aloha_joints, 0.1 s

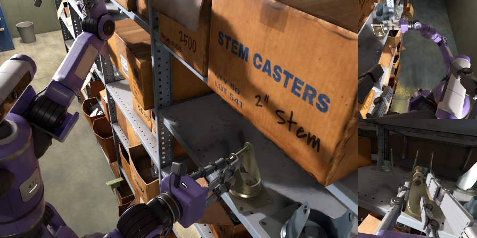R joints 79 57 -37 95 102 -32 169, 665 23 96, 49 87 -8, 87 -50 -5, 28. L joints 157 91 -52 90 -42 107 -129, 195 190 379, 51 -60 -61, -52 -78 34, 128. Torso joints 538. Camera 723 -506 643, -24 76 -60, 95 30 0
[2.739, 1.582, -0.902, 1.564, -0.737, 1.875, -2.257, 1.00, 1.378, 0.988, -0.645, 1.658, 1.778, -0.560, 2.955, 0.22, 0.538]

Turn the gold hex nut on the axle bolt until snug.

[2.738, 1.582, -0.902, 1.564, -0.737, 1.874, -2.257, 1.00, 1.375, 0.986, -0.639, 1.662, 1.754, -0.560, 2.868, 0.22, 0.538]
